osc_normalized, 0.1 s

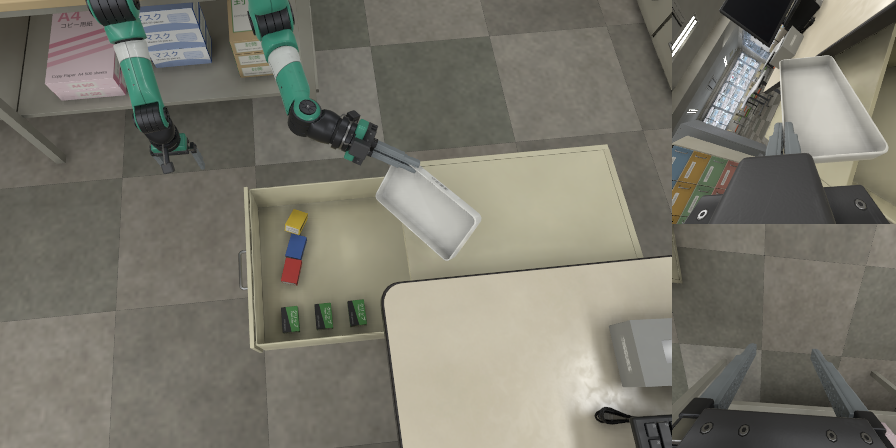R 273 33 492, 0 0 -100, 54 -84 0, 80. L 127 593 754, -11 97 -21, 62 -9 -78, 3. Base. Camera 594 661 1670, -29 -16 -94, -46 89 -1

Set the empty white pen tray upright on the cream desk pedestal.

[0.000, 0.000, 0.000, 0.000, 0.000, 0.000, -1.00, -0.052, 0.081, -0.031, -0.033, -0.134, 0.078, 0.99, 0.000, 0.000, 0.000]
